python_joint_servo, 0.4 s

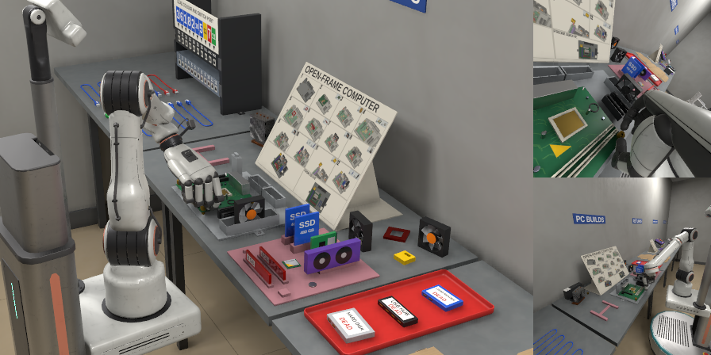R joints -54 2 122 -63 104 107, 363 197 823, 2 -6 -100, 25 -97 6, 7, tips 23 45 154, 27 85 155, 9 63 99, -14 59 89, -31 58 79. Torso joints 326. Base. Camera -632 -1629 1888, 50 76 -42, 83 -55 0
arm.servo_j([-0.941, 0.032, 2.121, -1.097, 1.807, 1.872])
arm.gripper.move(0.007)
arm.move_thumb(0.023, 0.045, 0.154)
arm.move_index(0.027, 0.085, 0.155)
arm.move_middle(0.009, 0.063, 0.099)
arm.move_ring(-0.014, 0.059, 0.089)
arm.move_little(-0.031, 0.058, 0.079)
torso.move(0.326)
base.move(0.000, 0.000, 0.000)

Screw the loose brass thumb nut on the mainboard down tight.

arm.gripper.move(0.000)
arm.move_thumb(0.012, 0.056, 0.154)
arm.move_index(0.037, 0.076, 0.155)
arm.move_little(-0.030, 0.058, 0.079)
